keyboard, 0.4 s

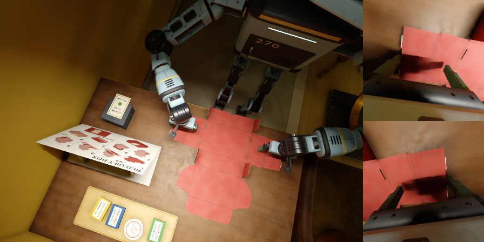R 13 1042 282, 6 100 -1, -96 6 28, 110. L 434 1042 154, -6 100 1, -96 -6 28, 110. Base. Camera 1074, 0 96 29, 100 0 0

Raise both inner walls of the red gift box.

R> d8 r28 s2 k3 l9 L> a8 r29 w3 i3 j9
